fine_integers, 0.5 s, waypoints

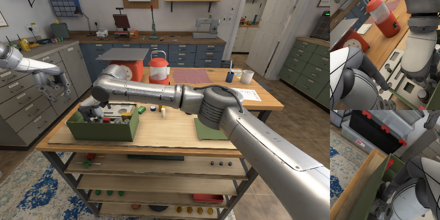R 557 314 912, 1 3 -100, 4 100 3, 2, tips 16 37 134, 18 62 136, 7 48 68, -11 46 61. L 560 407 1044, 0 0 -100, -88 47 0, 10, tips 15 -32 134, 16 -70 136, 7 -47 80, -11 -44 71. Base. Head 3 36. Camera 142 8 1301, 81 4 -59, 5 -100 0
55699,31355,91213,607,31353,503,181,1633,3725,13440,1753,6203,13619,707,4849,6810,-1088,4562,6107,56026,40699,104447,-16092,26970,-28,1018,1545,-3170,13419,1626,-6954,13582,673,-4663,8006,-1067,-4358,7117,0,0,0,455,6290

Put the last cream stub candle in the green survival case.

55714,31348,91215,609,31355,502,733,1604,3498,13462,1733,6618,13518,707,4949,7210,-1089,4367,6619,56040,40695,104447,-16121,26939,-7,948,1551,-3101,13413,1607,-6923,13577,664,-4674,8028,-1065,-4332,7082,16,-28,1,463,6293
